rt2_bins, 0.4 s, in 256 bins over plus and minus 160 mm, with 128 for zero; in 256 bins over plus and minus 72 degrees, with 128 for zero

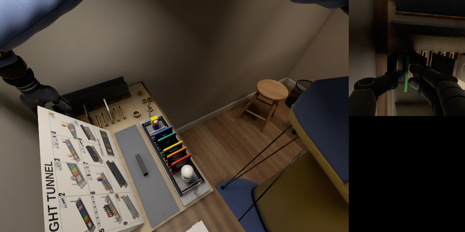R 964 -384 115, -5 -1 -100, -92 -38 5, 7, tips 0 -16 177, 15 14 178, -15 14 178. Base. Camera 549 94 663, -9 -62 -78, -99 13 1

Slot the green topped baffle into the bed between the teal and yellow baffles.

0 128 128 128 128 128 128 255 128 133 125 128 125 126 128 125 126 128 128 128
